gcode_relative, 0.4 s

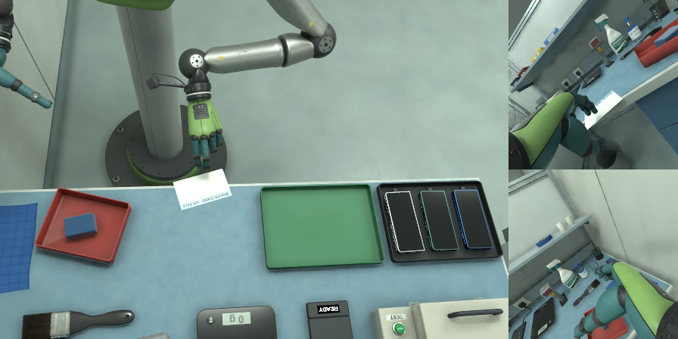R 532 -88 1164, 54 71 -45, 77 -63 -7, 96, tips 15 -12 123, 21 106 124, 4 106 125, -13 107 122, -28 104 102. L 404 215 874, 41 16 -90, -87 -25 -43, 51, tips 15 -15 124, 24 -79 125, 6 -84 125, -10 -40 66, -21 -39 59. Camera 908 292 1878, -44 5 -90, -10 99 10

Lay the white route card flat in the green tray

T2 G91 G1 X6.3 Y6.0 Z-10.3 A4.8 B-14.9 C2.4 S37.0
T2 M100 (thumb) 0.0 -1.3 0.0
T2 M100 (index) 0.0 1.7 0.1
T2 M100 (middle) 0.0 6.6 0.1
